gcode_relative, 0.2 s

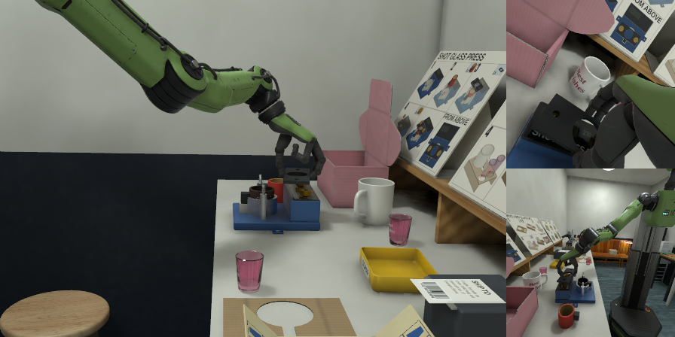R 483 -591 114, -2 -1 -100, 5 -100 1, 53, tips 15 12 124, 24 80 125, 7 80 125, -10 42 56. Base. Camera -765 -677 383, 97 15 -21, 16 -99 2

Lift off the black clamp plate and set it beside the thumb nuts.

G91 G1 X1.5 Y-10.1 Z-7.3 A-0.4 B-0.2 C1.8 S37.8
